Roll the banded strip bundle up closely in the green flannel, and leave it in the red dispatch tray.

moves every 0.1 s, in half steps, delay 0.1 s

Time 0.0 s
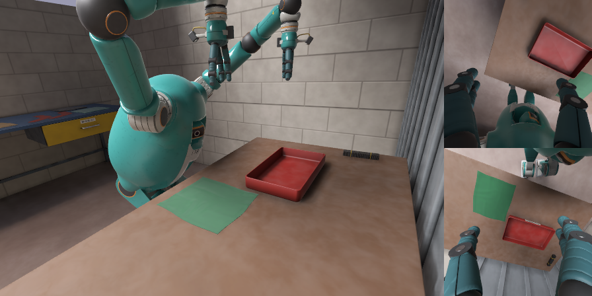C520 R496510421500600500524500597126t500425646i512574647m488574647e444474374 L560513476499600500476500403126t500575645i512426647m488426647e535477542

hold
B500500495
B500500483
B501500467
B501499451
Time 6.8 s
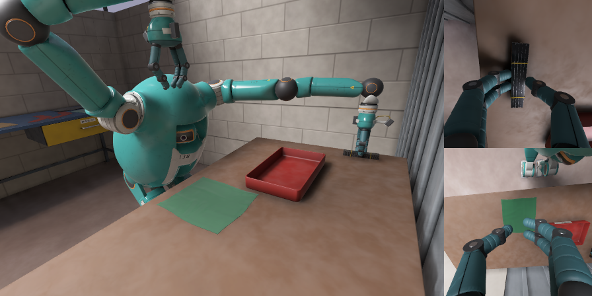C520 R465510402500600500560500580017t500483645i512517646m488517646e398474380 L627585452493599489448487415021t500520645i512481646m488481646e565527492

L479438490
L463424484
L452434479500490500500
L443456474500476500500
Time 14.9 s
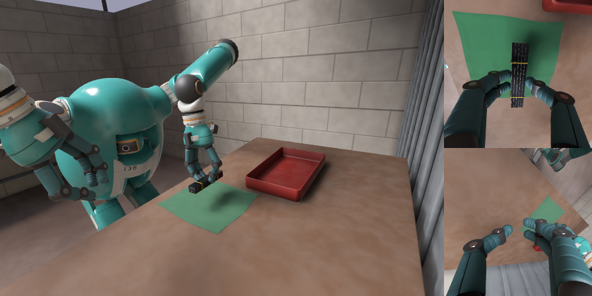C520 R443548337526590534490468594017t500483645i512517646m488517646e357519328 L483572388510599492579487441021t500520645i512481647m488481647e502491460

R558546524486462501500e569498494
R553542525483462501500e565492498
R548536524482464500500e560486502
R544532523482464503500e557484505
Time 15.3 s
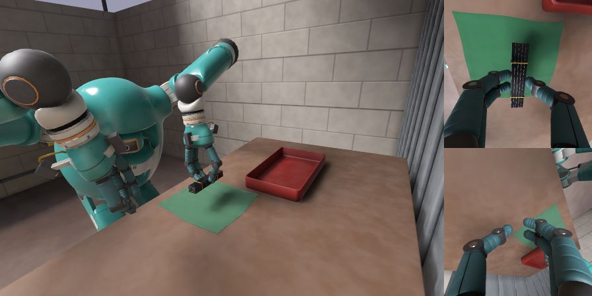C520 R455559342516594530463478590017t500483645i512517646m488517646e371519327 L483571388510599492579487441021t500520645i512481647m488481647e502491460

R538526520482466503500e560480507
R534524516482468503500e550478509
R529520512482470503500e546476511
R526516510480472504500e540480511
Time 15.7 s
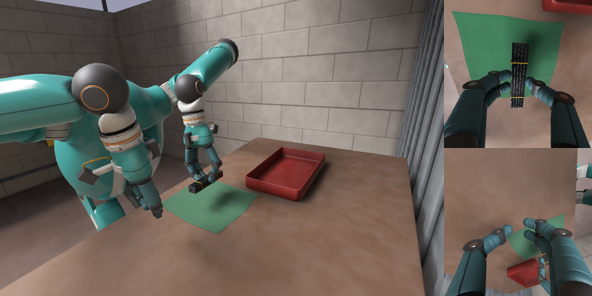C520 R463565346508598520441488580017t500483645i512517646m488517646e384515328 L483572388510599492579487441021t500520645i512481647m488481647e502491460

R522512508483476504500e539478513
R517510504486480504500e532480512
R514506502486482504500e525480511
R513504501487484502500e522480511
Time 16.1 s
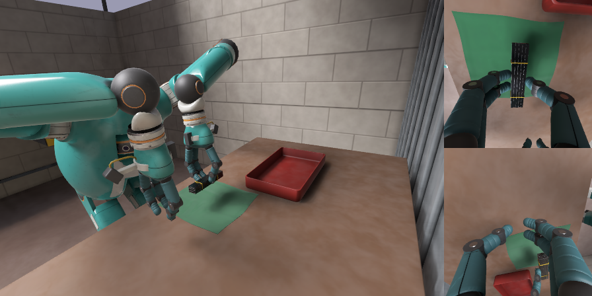C520 R468568347502600509427495568017t500483645i512517646m488517646e392510331 L483571388510599492579487441021t500520645i512481647m488481647e502491460

R510502501490488502500e518482510
R506502500493492502500
R503500500494494500500
hold
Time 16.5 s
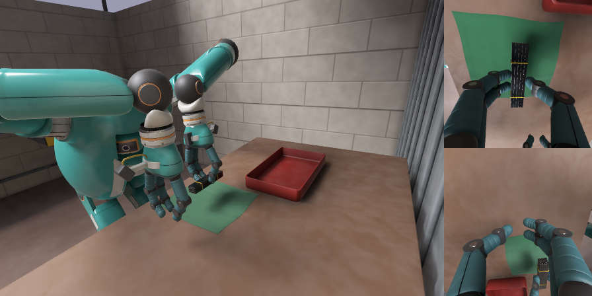C520 R470569347500600501421499561017t500483645i512517646m488517646e396507333 L483572388510599492579487441021t500520645i512481647m488481647e502491460

R500500500
hold
hold
hold
L502520504500498500500
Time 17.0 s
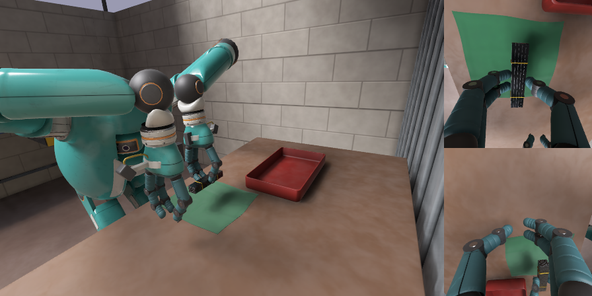C520 R470569347500600500420500560017t500483645i512517646m488517646e396507333 L483571388510599492579487441021t500520645i512481647m488481647e502491460

L503544508500496500500
L503554508500496500500
L503548505
L502536501
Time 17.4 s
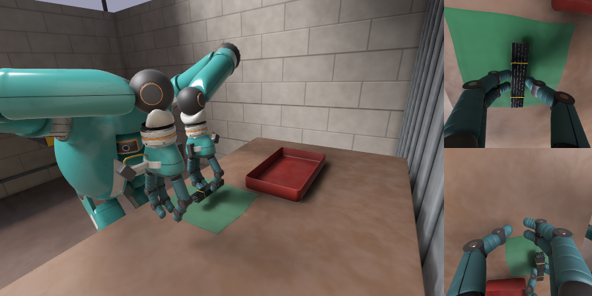C520 R470569347500600500420500560017t500483645i512517646m488517646e396507333 L484580389510599492581487442021t500520645i512481647m488481647e503494459

L500522500
L498508499
hold
hold
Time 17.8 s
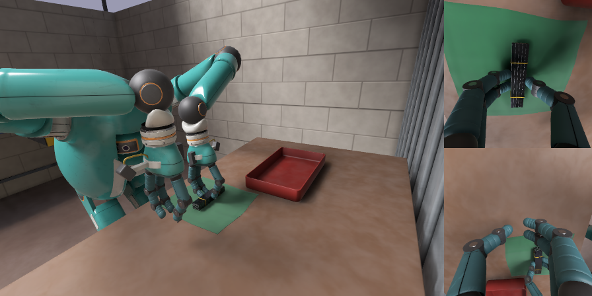C520 R470569347500600500420500560017t500483645i512517646m488517646e396507333 L484585390510599492581487443021t500520645i512481647m488481647e504497458

R509506505 L500498500t500485495i500513495m500513495
R518512510500498500500 Lt500495499i500505499m500505499
R525516514 L500496500t500501500i500499500m500499500
R529516515 Lt500502500i500498500m500498500
R532516515500498500500 L500496500t500502500i500497500m500497500
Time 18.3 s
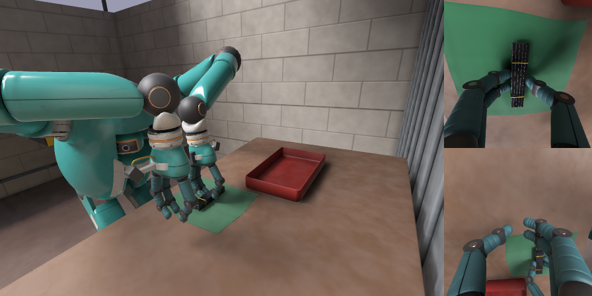C520 R473571348500600500420500559017t500483645i512517646m488517646e399508334 L484585390510599492581487443024t500522646i512481647m488481647e504497458

R532516515 L500494503t500503499i500496500m500496500
R530518518500498500500 L503478505t500502499
R528518519500498500500 L511464509m500497500
R525516520 L529466512503500503500
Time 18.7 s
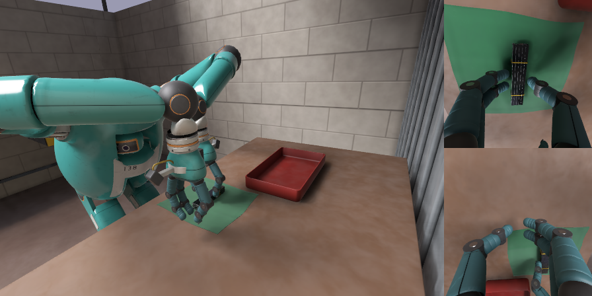C520 R480574352499600500419499558017t500483645i512517646m488517646e407510336 L484582390510599492581487443031t500525645i512477647m488477647e504496459

R525516520 L550478512506498505500i500499500
R526518522 L570494511506498508500
R523518525 L581504510508500509500
R522516527 L586508511508500509500
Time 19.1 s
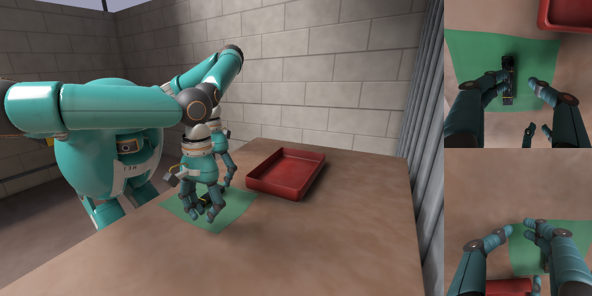C520 R485578356499600500419499558017t500483645i512517646m488517646e413512339 L494577392507600495582492443032t500525645i512476647m488475647e507496464

R520514526 L577510509508500509500
R516512522 L556516503
R509508514 L532522496502500501500
R505504507e508494507 L514518493
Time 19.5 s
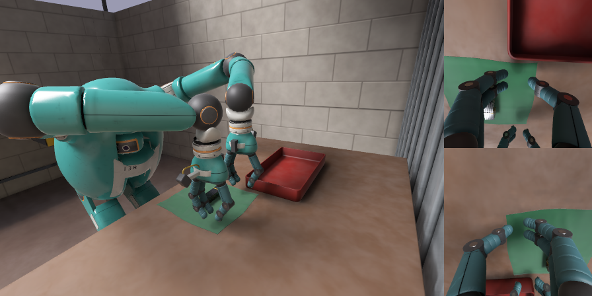C520 R490581362499600500418499558017t500483645i512517646m488517646e418514341 L510580394500600500582500443032t500525645i512476647m488475647e511502466

R503502503 L505508497
hold
hold
hold
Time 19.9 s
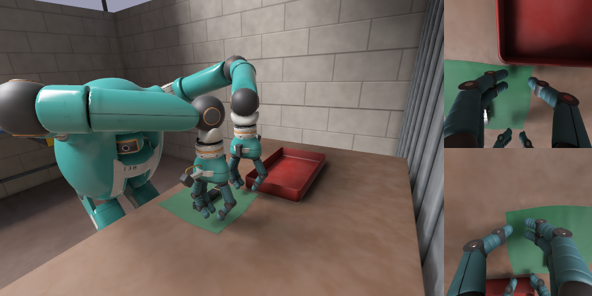C520 R490582363499600500418499558017t500483645i512517646m488517646e419513342 L512582393500600500582500442032t500525645i512476647m488475647e512504465

R499504502 L501504498t500497501i500505500m500505500
R499508502 L501506498t500496501i500506500m500506500
R499510502 L500510500t500496501i500506500m500506500
R497510500 L498510499t500497500i500501500m500501500
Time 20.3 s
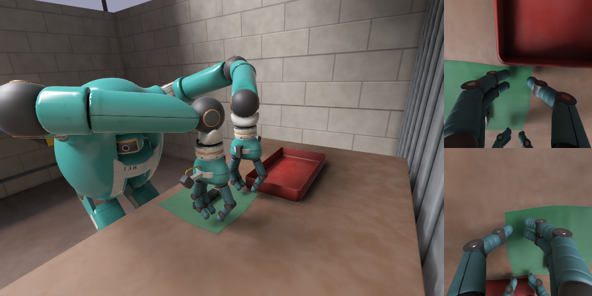C520 R490583363500600500419499558017t500483645i512517646m488517646e419514342 L512583393500600500582500443025t500523646i512480647m488480647e512505465

R497510500 L500510497t500494498i500505499m500505499e498502496
R497508500 L501508498t500498499i500501499m500501499e497498495
R499508502 L501506498t500495499i500505499m500505499
R500506500 L500504500t500492497i500506498m500506498
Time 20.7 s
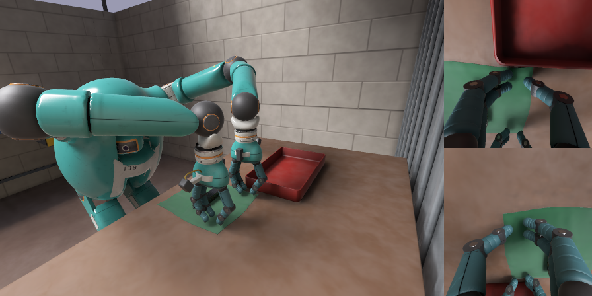C520 R490585363499600500418499558017t500483645i512517646m488517646e419515342 L512585393500600500582500443018t500518645i512483646m488483646e511505465

Lt500491497i500507498m500507498
Lt500503501i500498501m500498501
Li500495502
hold
